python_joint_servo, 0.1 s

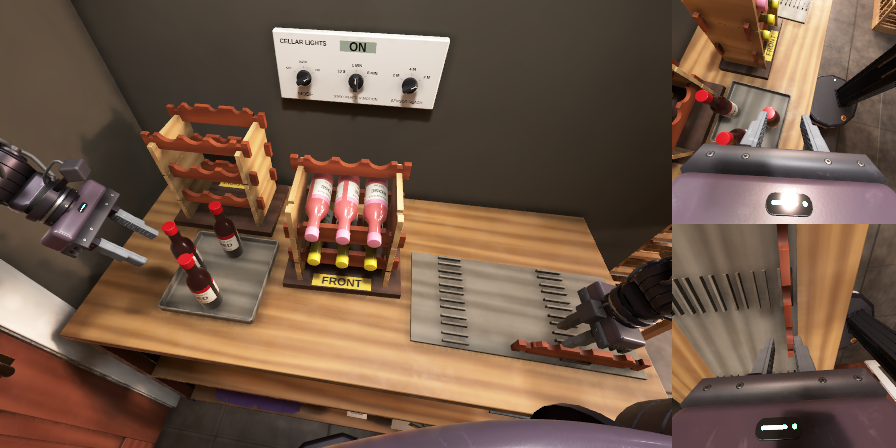R joints 96 110 -122 99 -63 5 10, 257 -527 100, 6 18 -98, -93 37 1, 27. L joints 111 55 -121 85 -63 47 24, 512 246 285, -11 -58 -81, -98 19 0, 48. Torso joints 822. Base. Head -12 50. Camera 129 -17 729, 63 -13 -77, -21 -98 0
right.servo_j([1.683, 1.916, -2.125, 1.733, -1.104, 0.079, 0.177])
right.gripper.move(0.027)
left.servo_j([1.941, 0.968, -2.110, 1.485, -1.101, 0.816, 0.424])
left.gripper.move(0.048)
torso.move(0.822)
base.move(0.000, 0.000, 0.000)
head.move(-0.211, 0.874)

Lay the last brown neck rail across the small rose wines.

right.servo_j([1.655, 1.932, -2.149, 1.691, -1.056, 0.086, 0.120])
left.servo_j([1.940, 0.967, -2.111, 1.483, -1.101, 0.817, 0.423])
head.move(-0.209, 0.874)
